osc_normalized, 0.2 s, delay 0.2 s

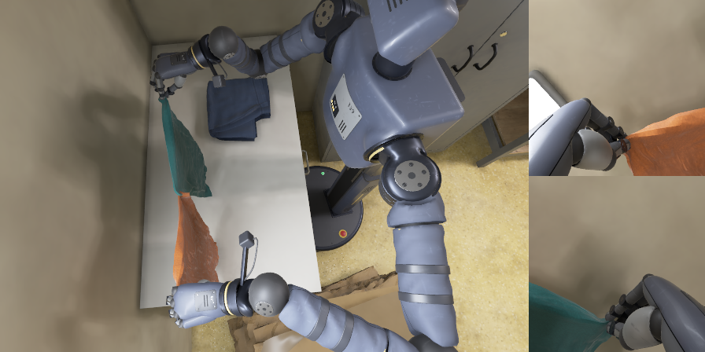R 558 -192 1343, 50 3 -87, 87 -4 50, 0, tips 14 38 124, 22 50 126, 3 48 125, -13 47 122, -28 49 109. L 586 325 1344, 50 -9 -86, -86 7 -50, 0, tips 23 -44 123, 23 -56 127, 6 -42 121, -12 -47 122, -28 -49 109. Base. Camera 391 344 2025, -6 -33 -94, -97 24 -2

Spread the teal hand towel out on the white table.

[0.000, 0.000, 0.000, 0.000, 0.000, 0.000, 0.99, 0.000, 0.000, 0.000, 0.000, 0.000, 0.000, 0.000, 0.000, 0.000, 0.000, 0.000, 0.000, 0.000, 0.000, 0.000, 0.000, 0.000, 0.000, 0.000, 0.000, 0.000, 1.00, 0.000, 0.000, 0.000, 0.000, 0.000, 0.000, 0.000, 0.000, 0.000, 0.000, 0.000, 0.000, 0.000, 0.000, 0.000, 0.000, 0.000, 0.000]
